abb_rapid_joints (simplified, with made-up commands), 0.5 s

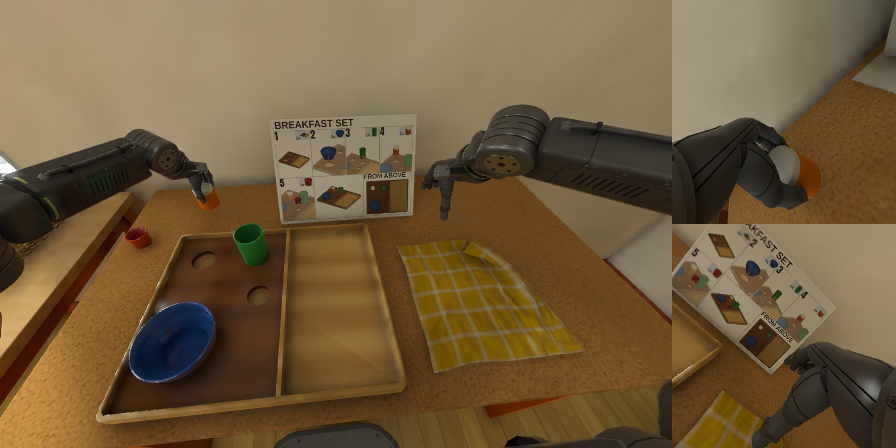R joints 115 67 -108 120 70 -68 58, 508 -255 175, 0 0 -100, 100 0 0, 81, tips 13 -10 103, 18 89 104, 3 90 105, -11 90 102, -24 88 86. L joints 94 40 -104 63 81 -48 29, 702 291 87, 0 0 -100, -100 1 0, 45, tips 13 -7 104, 18 -64 105, 3 -65 105, -11 -59 103, -23 -60 92. Torso joints 613. Base. Camera 135 -9 505, 70 -7 -71, -10 -99 0
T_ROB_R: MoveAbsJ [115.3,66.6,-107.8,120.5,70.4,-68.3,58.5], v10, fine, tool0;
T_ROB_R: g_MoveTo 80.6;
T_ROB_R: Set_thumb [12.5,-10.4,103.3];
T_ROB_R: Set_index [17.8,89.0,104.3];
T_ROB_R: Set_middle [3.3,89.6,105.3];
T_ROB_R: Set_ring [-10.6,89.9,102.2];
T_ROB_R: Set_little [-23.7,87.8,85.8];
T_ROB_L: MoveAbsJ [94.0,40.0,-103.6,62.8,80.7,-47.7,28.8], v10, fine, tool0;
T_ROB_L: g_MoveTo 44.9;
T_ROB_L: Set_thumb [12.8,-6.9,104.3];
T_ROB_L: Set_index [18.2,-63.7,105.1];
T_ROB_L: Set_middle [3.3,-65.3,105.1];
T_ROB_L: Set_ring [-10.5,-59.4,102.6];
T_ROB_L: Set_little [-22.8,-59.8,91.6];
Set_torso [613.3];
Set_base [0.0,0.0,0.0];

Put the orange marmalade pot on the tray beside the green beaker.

T_ROB_R: MoveAbsJ [115.3,66.5,-107.8,120.4,70.4,-68.2,58.4], v10, fine, tool0;
T_ROB_L: MoveAbsJ [102.2,59.7,-107.0,102.3,66.6,-56.1,51.0], v400, fine, tool0;
T_ROB_L: g_MoveTo 30.0;
T_ROB_L: Set_thumb [13.0,-22.4,102.7];
T_ROB_L: Set_index [17.8,-54.8,103.4];
T_ROB_L: Set_middle [3.5,-59.3,104.0];
T_ROB_L: Set_ring [-10.4,-58.3,102.4];
T_ROB_L: Set_little [-22.9,-59.5,91.6];
Set_base [0.1,-0.1,0.0];
